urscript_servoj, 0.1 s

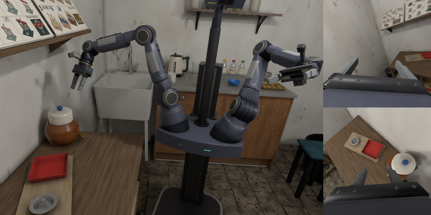R joints 44 3 -41 85 35 67 106, 217 -651 359, 53 -11 -84, -36 -92 -11, 58. L joints 9 -37 -19 118 57 61 66, 320 283 567, 83 -55 -7, -53 -74 -41, 110. Torso joints 575. Base. Camera 1146 65 756, -88 -24 -41, -28 96 6
servoj([0.7738, 0.0511, -0.7161, 1.4822, 0.6067, 1.1629, 1.8505]) # right
rq_move(120) # right
servoj([0.1584, -0.6533, -0.3364, 2.0552, 0.9862, 1.0613, 1.1605]) # left
rq_move(0) # left
set_torso([0.575])
set_base([0.000, 0.000, 0.0000])

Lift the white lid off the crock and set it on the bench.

servoj([0.8170, 0.1880, -0.7597, 1.3694, 0.6457, 1.0519, 2.0029]) # right
servoj([0.1588, -0.6534, -0.3353, 2.0554, 0.9863, 1.0603, 1.1610]) # left
set_base([0.000, 0.000, 0.0007])
